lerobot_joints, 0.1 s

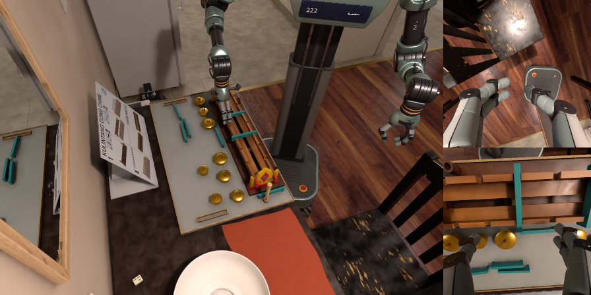R joints -41 43 119 34 -70 -10, 224 -367 873, 2 2 -100, 86 50 3, 123, tips 0 -70 146, 12 69 146, -12 70 146. L joints -12 18 124 17 -110 100, 341 299 968, 0 4 -100, 0 -100 -4, 23, tips 0 20 146, 12 -19 146, -12 -19 147. Torso joints 875. Base. Camera 1174 -163 1800, -62 -13 -77, -21 98 0
{"right_j1.pos": -41.2, "right_j2.pos": 43.5, "right_j3.pos": 119.0, "right_j4.pos": 33.6, "right_j5.pos": -70.3, "right_j6.pos": -9.8, "right_grip.pos": 97, "right_thumb_x.pos": 0.0, "right_thumb_y.pos": -70.5, "right_thumb_z.pos": 145.7, "right_index_x.pos": 11.5, "right_index_y.pos": 69.1, "right_index_z.pos": 146.4, "right_middle_x.pos": -11.5, "right_middle_y.pos": 69.6, "right_middle_z.pos": 146.5, "left_j1.pos": -11.8, "left_j2.pos": 18.2, "left_j3.pos": 123.6, "left_j4.pos": 16.7, "left_j5.pos": -110.2, "left_j6.pos": 99.8, "left_grip.pos": 18, "left_thumb_x.pos": 0.0, "left_thumb_y.pos": 20.4, "left_thumb_z.pos": 145.5, "left_index_x.pos": 11.5, "left_index_y.pos": -19.3, "left_index_z.pos": 146.3, "left_middle_x.pos": -11.5, "left_middle_y.pos": -19.4, "left_middle_z.pos": 146.6, "t1.pos": 875.0, "forward.pos": 0.0, "left.pos": 0.0, "turn_left.pos": 0.0}

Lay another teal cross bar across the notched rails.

{"right_j1.pos": -40.4, "right_j2.pos": 48.1, "right_j3.pos": 116.4, "right_j4.pos": 37.4, "right_j5.pos": -67.8, "right_j6.pos": -10.0, "right_grip.pos": 98, "right_thumb_x.pos": 0.0, "right_thumb_y.pos": -70.3, "right_thumb_z.pos": 145.9, "right_index_x.pos": 11.5, "right_index_y.pos": 68.9, "right_index_z.pos": 146.8, "right_middle_x.pos": -11.5, "right_middle_y.pos": 68.9, "right_middle_z.pos": 146.4, "left_j1.pos": -11.8, "left_j2.pos": 18.2, "left_j3.pos": 123.6, "left_j4.pos": 16.7, "left_j5.pos": -110.2, "left_j6.pos": 99.8, "left_grip.pos": 19, "left_thumb_x.pos": 0.0, "left_thumb_y.pos": 20.3, "left_thumb_z.pos": 145.6, "left_index_x.pos": 11.5, "left_index_y.pos": -19.1, "left_index_z.pos": 146.3, "left_middle_x.pos": -11.5, "left_middle_y.pos": -19.3, "left_middle_z.pos": 146.4, "t1.pos": 875.0, "forward.pos": 0.0, "left.pos": 0.0, "turn_left.pos": 0.0}
